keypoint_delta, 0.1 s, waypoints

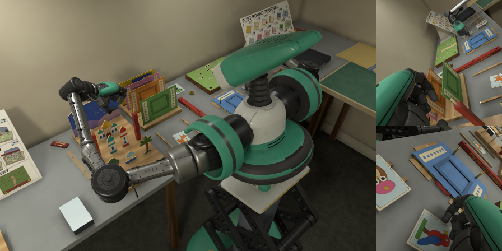R 330 990 1358, 1 100 -1, -58 0 -81, 34, tips 16 13 111, 15 80 111, 6 44 67, -9 41 60, -21 40 54. L -264 730 890, 15 96 22, -56 26 -78, 17, tips 17 -24 107, 17 -69 108, 6 -43 74, -10 -41 66, -21 -39 60. Base. Camera 992, 0 68 73, 100 0 0

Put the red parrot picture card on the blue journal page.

R499493500493501488510501513t499507499i501493498m500501498r499501498l500501499 L500500501497501495503499502t500500501i500500500m500500500r500500499l500500500 B500500500
